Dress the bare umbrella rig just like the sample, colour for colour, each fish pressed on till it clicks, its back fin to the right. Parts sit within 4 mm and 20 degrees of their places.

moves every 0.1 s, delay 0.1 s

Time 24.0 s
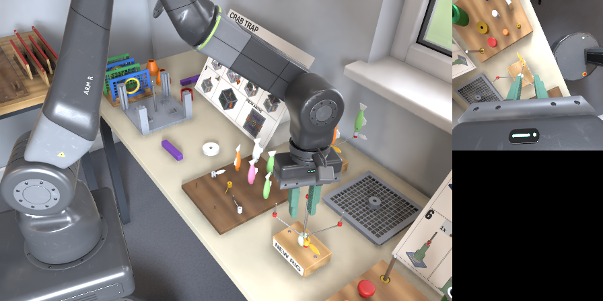C540 R536650384502599490402501482025e466530395

R476501532503505500500
R477501532503505500500
R477500533503504501500
R476500533503504501500
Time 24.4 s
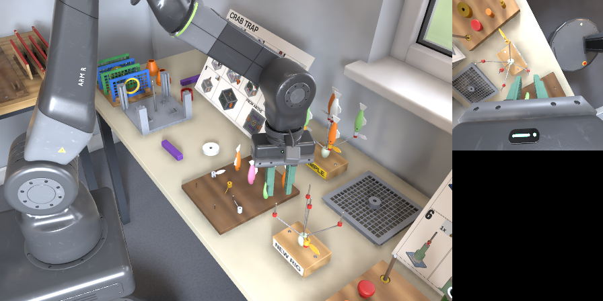C540 R526650398501600493401501489025e459527399

R477502532503505500500
R478506530503505500500
R481515526503504501500
R484524523503504500500
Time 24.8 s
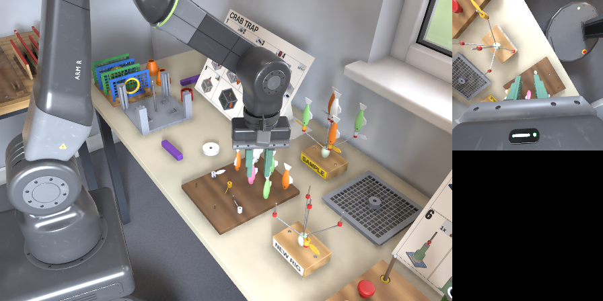C540 R517651412500600497400500496025e453526402

R487532519502503500500
R489535515501502500500
R492536511
R494535509
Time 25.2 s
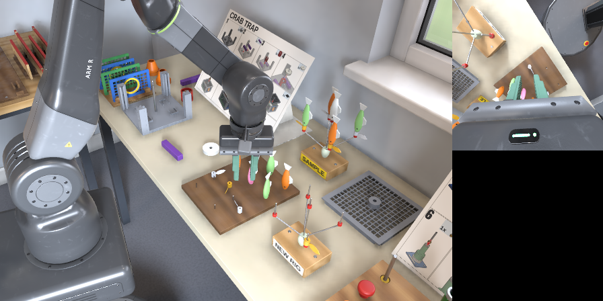C540 R511664421500600499400500500025e459529410

R497534505
R499533501
R499528499
R499522499
